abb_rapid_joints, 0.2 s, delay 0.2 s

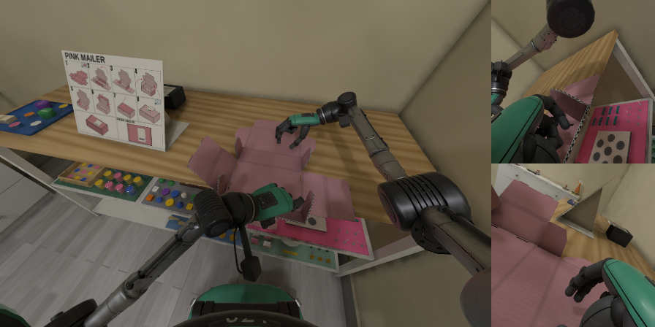R joints 61 21 -24 48 88 -88 -66, 604 -150 31, -14 36 -92, 28 91 32, 36, tips 15 21 125, 23 72 125, 6 73 125, -9 40 66, -21 39 59. L joints 12 19 -45 133 28 -65 -9, 320 -97 26, 15 -31 -94, -39 85 -34, 29, tips 16 -17 107, 16 -77 108, 7 -44 74, -10 -41 66, -21 -39 59. Torso joints 240. Base. Head 0 41. Camera 140 0 439, 66 0 -75, 0 -100 0
T_ROB_R: MoveAbsJ [61.1,21.2,-24.2,47.5,88.3,-88.1,-66.2], vmax, fine, tool0;
T_ROB_R: g_MoveTo 36.1;
T_ROB_R: Set_thumb [15.2,21.5,124.7];
T_ROB_R: Set_index [23.5,72.3,125.4];
T_ROB_R: Set_middle [6.5,72.8,125.4];
T_ROB_R: Set_ring [-9.5,40.1,65.7];
T_ROB_R: Set_little [-21.5,39.0,59.4];
T_ROB_L: MoveAbsJ [12.0,19.3,-45.0,133.4,27.6,-64.7,-8.8], vmax, fine, tool0;
T_ROB_L: g_MoveTo 28.5;
T_ROB_L: Set_thumb [16.3,-16.8,106.6];
T_ROB_L: Set_index [16.0,-77.0,108.0];
T_ROB_L: Set_middle [6.5,-43.6,74.1];
T_ROB_L: Set_ring [-9.7,-40.6,66.2];
T_ROB_L: Set_little [-21.4,-38.9,59.2];
Set_torso [240.1];
Set_base [0.0,0.0,0.0];
Set_head [0.1,41.2];

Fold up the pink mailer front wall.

T_ROB_R: MoveAbsJ [61.1,20.4,-24.4,44.8,87.7,-87.1,-68.9], vmax, fine, tool0;
T_ROB_R: g_MoveTo 36.6;
T_ROB_R: Set_thumb [14.6,20.5,124.5];
T_ROB_R: Set_index [23.5,72.3,125.5];
T_ROB_R: Set_ring [-9.5,40.1,65.8];
T_ROB_R: Set_little [-21.1,39.1,59.4];
T_ROB_L: MoveAbsJ [12.1,19.3,-44.8,133.0,28.1,-64.6,-9.0], vmax, fine, tool0;
T_ROB_L: g_MoveTo 28.0;
T_ROB_L: Set_thumb [16.3,-16.4,106.4];
T_ROB_L: Set_index [15.7,-77.4,107.6];
T_ROB_L: Set_middle [6.5,-43.6,74.2];
T_ROB_L: Set_little [-21.2,-38.9,59.2];
Set_head [-0.1,41.2];
